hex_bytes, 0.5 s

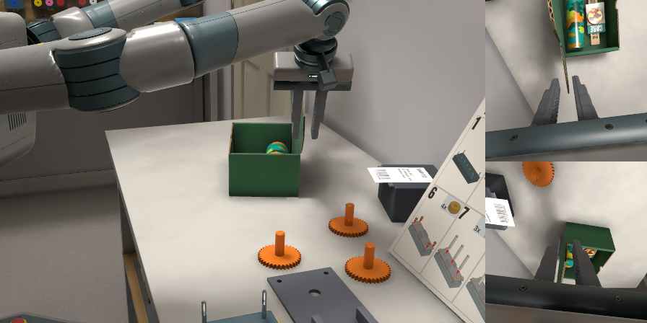R 118 327 1013, 0 88 47, -100 0 1, 24. L 123 287 1363, 0 98 -18, -100 0 0, 24. Base. Camera 501, 0 36 93, 100 -1 0

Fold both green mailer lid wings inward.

7D67FA85B7F98007F1FFF80280786C7F87FE7FDFFF800800800
